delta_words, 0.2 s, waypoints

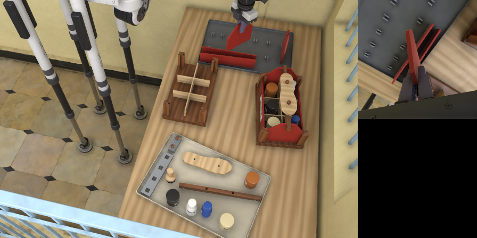R 267 1068 1115, 1 100 0, 56 -1 -83, 6. Base. Camera 1279, 0 85 52, 100 0 0

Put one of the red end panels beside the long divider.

R left 111 up 10 near 40 cw 29 close 6 B500500500
